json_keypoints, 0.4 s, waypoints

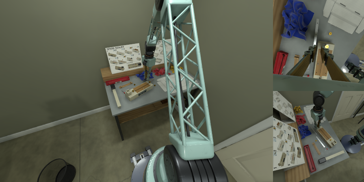R 827 -257 127, -1 1 -100, -96 -27 1, 22. Camera 55 180 792, 65 -26 -71, -37 -93 0
{"arm": {"points": [828.2, -258.1, 247.2, 847.0, -251.1, 127.0, 806.2, -262.5, 127.4]}}

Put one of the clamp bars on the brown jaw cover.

{"arm": {"points": [864.3, -306.7, 198.3, 884.6, -301.0, 78.3, 843.9, -312.4, 78.3]}}
